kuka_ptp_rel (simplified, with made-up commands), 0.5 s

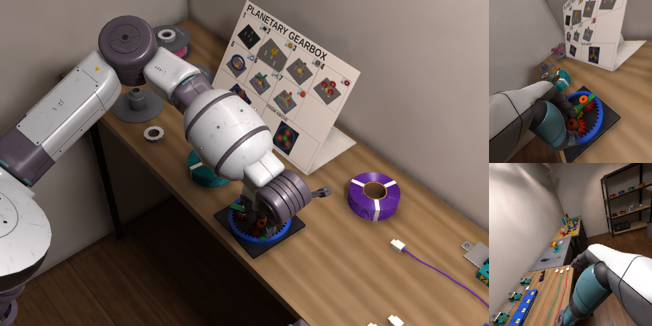R joints 20 104 34 138 -127 90 -27, 646 -413 274, 77 14 -62, 16 -99 -2, 119, tips 21 -14 152, 30 130 154, 6 130 155. L joints 149 28 -115 106 97 -107 164, 693 137 55, 0 0 -100, 7 -100 0, 28, tips 22 -34 154, 34 -82 155, 9 -83 154. Torso joints 292. Base. Camera 318 -625 1143, 27 63 -72, 92 -39 0

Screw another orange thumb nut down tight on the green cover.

R: PTP_REL {A1 0.01, A2 -0.09, A3 -0.04, A4 0.06, A5 -0.07, A6 0.03, A7 -0.01}
L: PTP_REL {A1 0.51, A2 0.10, A3 -0.65, A4 1.00, A5 -1.39, A6 0.70, A7 -1.64}
L: GRIP(2.2)
L: SET_thumb({thumb_x 0.3, thumb_y -10.1, thumb_z -2.8})
L: SET_index({index_x -0.9, index_y 5.4, index_z -1.8})
L: SET_middle({middle_x 0.0, middle_y 5.6, middle_z -2.4})
